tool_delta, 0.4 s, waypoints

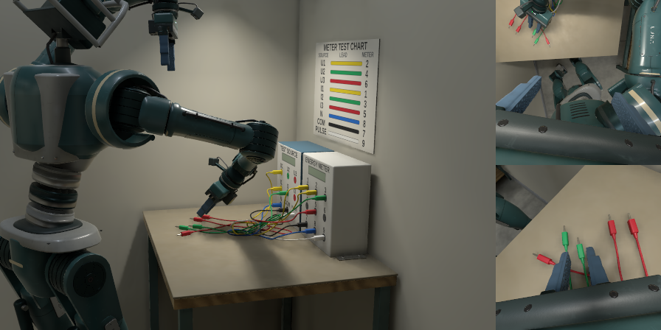R -131 461 1669, -60 76 24, 39 1 92, 26. L -209 14 1498, 5 99 -14, 1 -14 -99, 110. Base. Camera 520, 0 19 98, 100 -1 0

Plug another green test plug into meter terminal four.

R480500542502500498500 L500500500 B500500500
